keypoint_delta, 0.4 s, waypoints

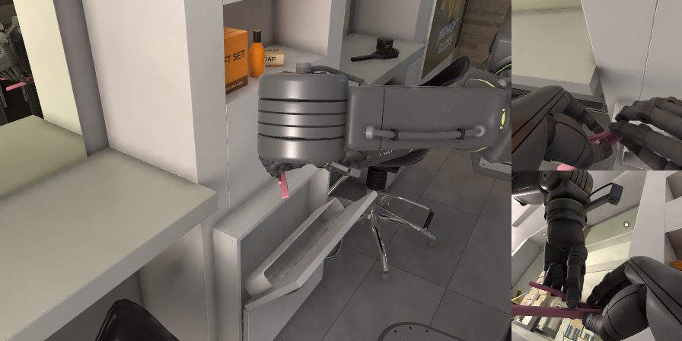R 56 461 803, -76 24 -61, -31 -95 1, 9, tips 12 30 103, 17 51 105, 4 52 105, -10 48 102, -23 50 91. L 53 460 778, 21 89 41, 96 -26 6, 2, tips 13 -30 104, 13 -51 105, 5 -38 54, -9 -36 48, -18 -35 43. Camera 1337, 0 51 86, 100 0 0

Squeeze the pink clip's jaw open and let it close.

R500500500501505500498496500t500499500i500501500m500501500r500501500l500500500 L500500500496501500505498501t500497499i501507498m500501501r500501501l500500501
